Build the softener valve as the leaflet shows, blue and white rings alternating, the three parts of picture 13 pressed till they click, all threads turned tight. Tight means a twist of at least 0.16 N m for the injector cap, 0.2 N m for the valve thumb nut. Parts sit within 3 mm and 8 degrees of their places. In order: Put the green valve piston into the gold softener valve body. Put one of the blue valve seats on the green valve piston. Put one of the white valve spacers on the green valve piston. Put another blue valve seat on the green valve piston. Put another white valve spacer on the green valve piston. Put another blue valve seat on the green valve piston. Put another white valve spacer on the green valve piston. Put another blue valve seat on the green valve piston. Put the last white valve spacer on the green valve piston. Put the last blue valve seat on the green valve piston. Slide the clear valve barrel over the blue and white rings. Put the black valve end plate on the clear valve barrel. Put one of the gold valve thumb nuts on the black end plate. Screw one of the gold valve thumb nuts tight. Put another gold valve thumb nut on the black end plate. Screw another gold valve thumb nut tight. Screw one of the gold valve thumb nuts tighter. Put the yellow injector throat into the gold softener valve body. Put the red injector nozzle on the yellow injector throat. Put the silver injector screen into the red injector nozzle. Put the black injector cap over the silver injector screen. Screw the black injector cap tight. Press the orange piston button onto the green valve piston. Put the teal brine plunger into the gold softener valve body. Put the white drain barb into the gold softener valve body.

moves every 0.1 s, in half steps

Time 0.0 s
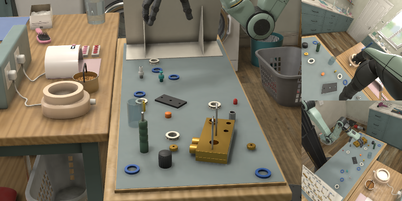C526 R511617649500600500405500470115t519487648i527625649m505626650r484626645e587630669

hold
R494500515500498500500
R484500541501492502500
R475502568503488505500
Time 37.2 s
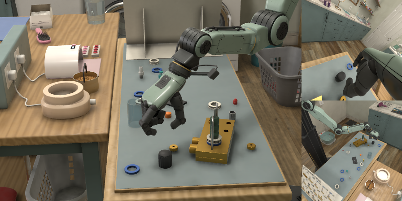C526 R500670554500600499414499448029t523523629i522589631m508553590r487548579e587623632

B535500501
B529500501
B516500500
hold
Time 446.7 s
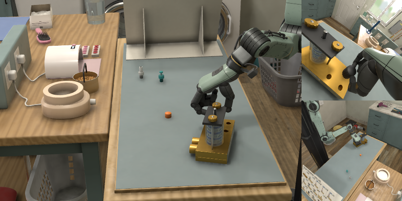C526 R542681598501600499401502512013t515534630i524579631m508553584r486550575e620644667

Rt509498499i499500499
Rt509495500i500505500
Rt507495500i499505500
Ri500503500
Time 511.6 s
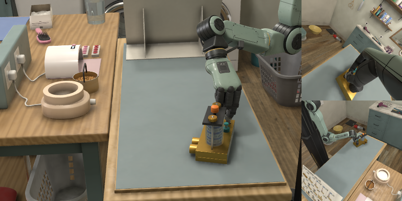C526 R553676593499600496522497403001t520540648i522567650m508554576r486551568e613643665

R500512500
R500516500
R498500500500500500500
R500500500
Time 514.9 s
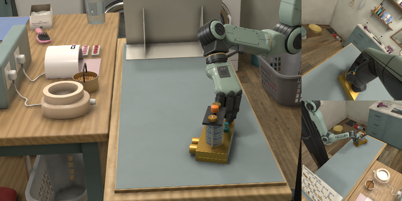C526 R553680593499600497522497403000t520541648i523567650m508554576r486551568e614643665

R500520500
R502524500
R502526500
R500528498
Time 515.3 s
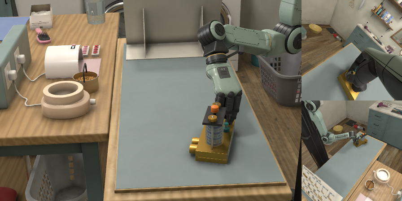C526 R553680593499600497522497402000t520541648i523567650m508554576r486551568e614643665

hold
hold
R500522498
R502516499
R502510499
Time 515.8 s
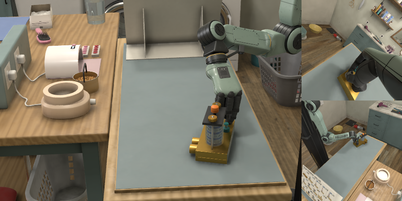C526 R553680593499600497522498402000t520541648i523566650m508554576r486551568e614643665

R500506500
R500504500
hold
hold
R502500499
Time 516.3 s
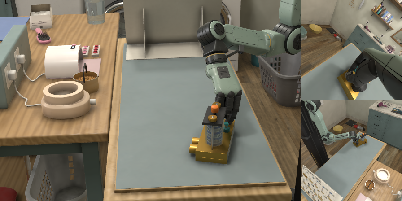C526 R553680593499600498522498402000t520541648i523567650m508554576r486551568e614643665

R502496499
hold
hold
Rt501514496i502486495
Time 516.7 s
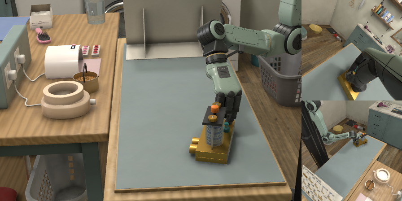C526 R553680593500600498522498402000t520541648i523566650m508554576r486551568e614643665

R500500500t500501500i500501500
Rt500499500
hold
Rt500500499i500500499
Rt500500499i500501500
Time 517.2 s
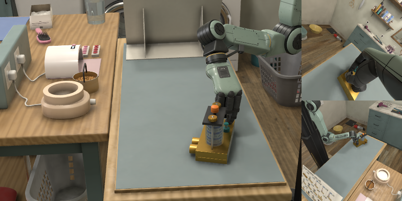C526 R553680593500600498522498402004t520538649i523569650m508554576r486551568e614643665

Rt500496500i499505500m500500501r500500501
R500496500t500492500i498511500m500501504r500498505
R500474500t500490500i498512500m500499508r500499506
R502450500t500490500i498512500m500499505r500499506
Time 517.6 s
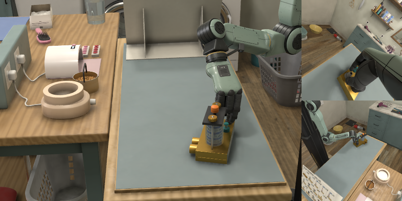C526 R553677593499600498522498403016t520531648i521579650m508554581r486550572e614643665

R507430506496506499500t500490500i499511500m500497506r500499506
R511416513490512498500t500490500i499511500m500498505r500499505
R519406523486520497500t500490500i500510500m500499504r500499504
R526404529483526496500t500494500i500506500m500501503
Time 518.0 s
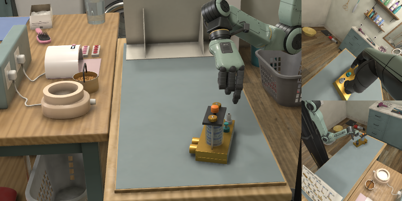C526 R555662595500600492516493402032t520520648i520591650m508551587r487549578e615643666

R528410530481526495500t500498500
R526420527482524498500
R521434522486520499500
R515448516488514499500
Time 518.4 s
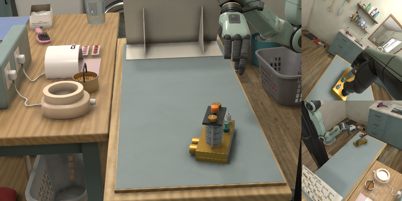C526 R562641601498597477495477403038t520516648i520595650m508552589r487548579e622644670

R508472508494508499500
hold
hold
hold
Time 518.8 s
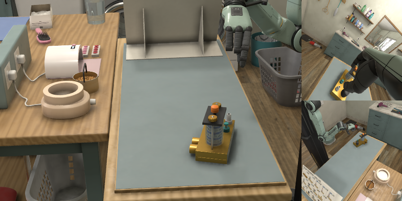C526 R563637602498597475491475404038t520516648i520595650m508552589r487548579e623644670

hold
hold
hold
hold
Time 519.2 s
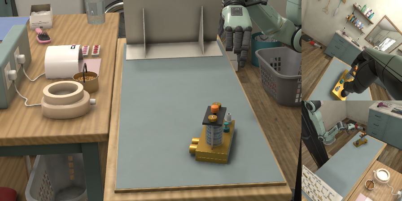C526 R563637602498597475491475404038t520516648i520595650m508552589r487548579e623644670

hold
hold
hold
hold
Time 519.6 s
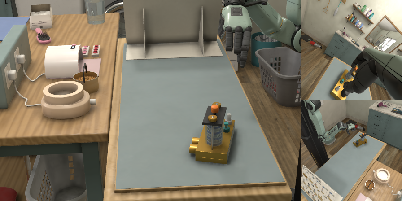C526 R563637602498597475491475404038t520516648i520595650m508552589r487548579e623644670

done
